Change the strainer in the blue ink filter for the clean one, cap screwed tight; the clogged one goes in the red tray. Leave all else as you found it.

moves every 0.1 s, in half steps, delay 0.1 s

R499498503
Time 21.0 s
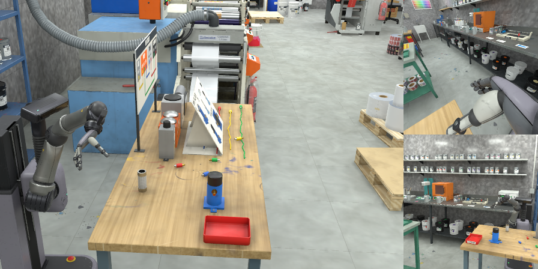C523 R410675599549567444416520450080t513490603i518589604m503590605r489590602e356684670

R499496503
R499490503e500492500
R501482502e500484500
R500474500e500472500
R501464502e500462500
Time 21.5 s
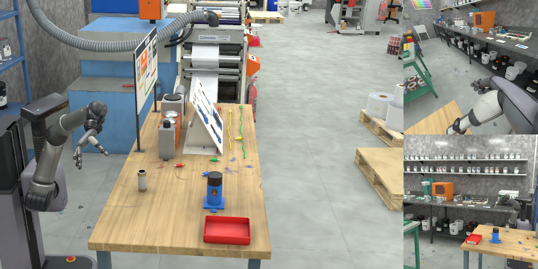C523 R410674599549567444415520451080t513490603i518589604m503590605r489590602e356683670

R499454503e500454500
R499444503e501448497
R499434503e504446494
R500432500e504444492
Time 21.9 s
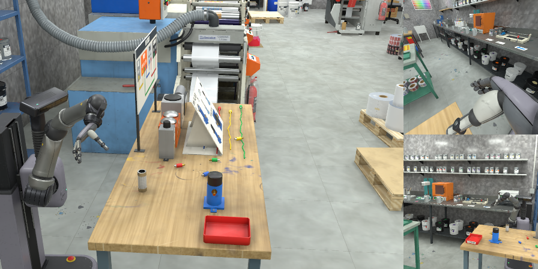C523 R410667599549567444415520451080t513490603i518589604m503590605r489590602e356676670

R500436500e502444495
R501440502e501444497
R499444503e500446500
R499446503e499446503
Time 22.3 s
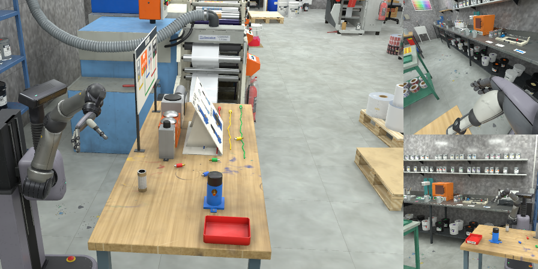C523 R410657599549567444415520451080t513490603i518589604m503590605r489590602e357667669

R501446502e499446503
R501444502e501444502
R501440502e500444500
R499442503e500444500
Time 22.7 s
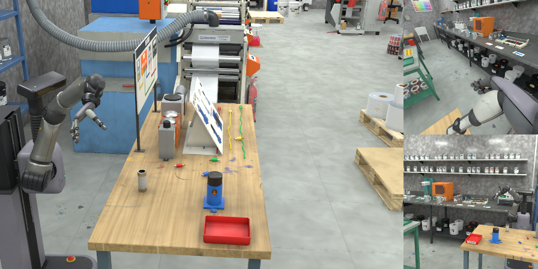C523 R410648599549567444415520451080t513490603i518589604m503590605r489590602e357658669

R499444503e498444501
R499444503e500444500
R501444502e500444500
R501442502e500444500
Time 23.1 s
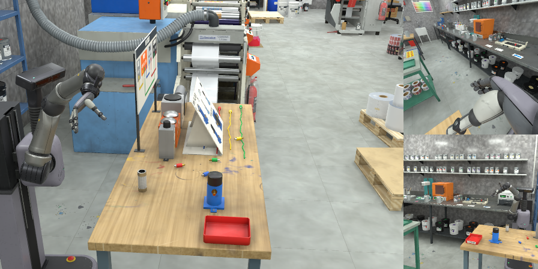C523 R410639599549567444415520451080t513490603i518589604m503590605r489590602e357649669

R501444502e500444500
R499444503e499444503
R499444503e500444500
R499444503e499446503
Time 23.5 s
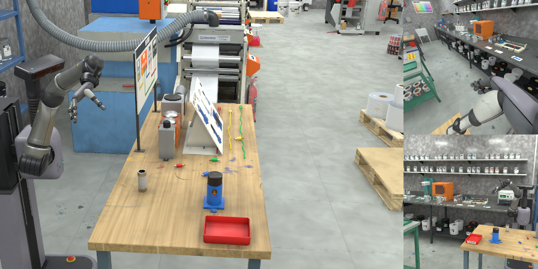C523 R410630599549567444415520451080t513490603i518589604m503590605r489590602e357640669

R499442503e500446500
R499444503e500446500
R501444502e500446500
R501444502e500444500
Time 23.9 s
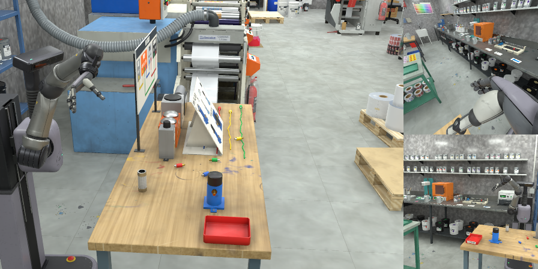C523 R410621599549567444415520451080t513490603i518589604m503590605r489590602e357631669

R501442502e500444500
R499444503e500444500
R499446503e498446501
R499446503e498446501
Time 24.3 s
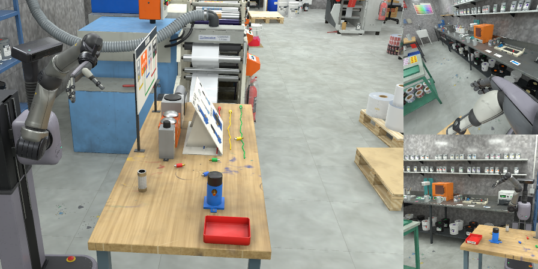C523 R410612599549567444415520451080t513490603i518589604m503590605r489590602e357622669

R499444503e500446500
R499444503e500446500
R499446503e501446502
R501448502e499446503
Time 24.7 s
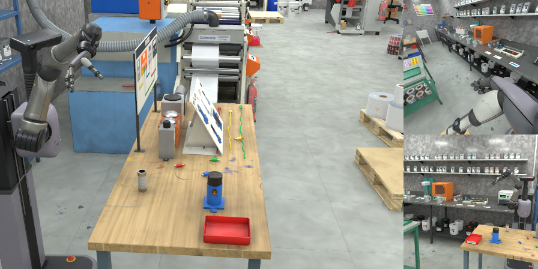C523 R410603599549567444415520451080t513490603i518589604m503590605r489590602e357613669

R501452502e498446505
R501460502e496450508
R499470503e496462508
R499480503e497476503
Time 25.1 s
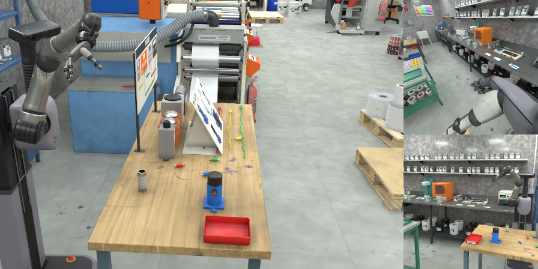C523 R410595599549567444416520450080t513490603i518589604m503590605r489590602e356604670

hold
hold
hold
E500501
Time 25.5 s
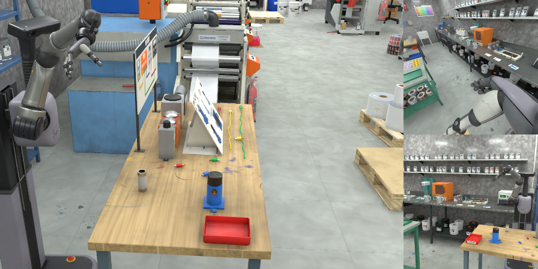C523 R410593599549567444416520450080t513490603i518589604m503590605r489590602e356601671

E503513
E510537
E516562
E518571
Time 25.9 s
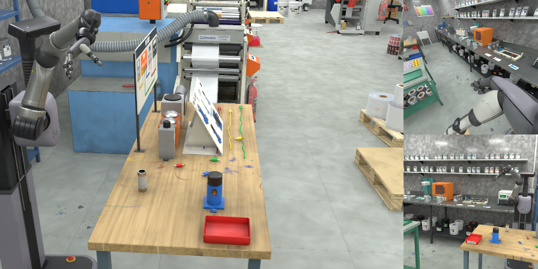C523 R410593599549567444415520450080t513490603i518589604m503590605r489590602e356601670

E515557
hold
hold
hold
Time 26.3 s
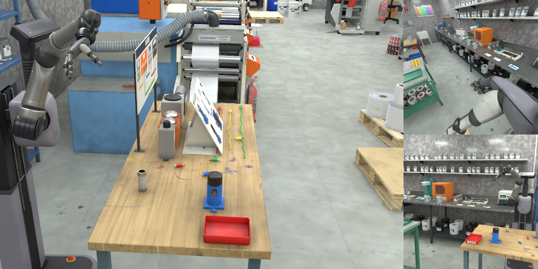C523 R410593599549567444415520451080t513490603i518589604m503590605r489590602e356601670

hold
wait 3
R504504499501498502500
R519520493501490510500
R543548484502478524500e510500485
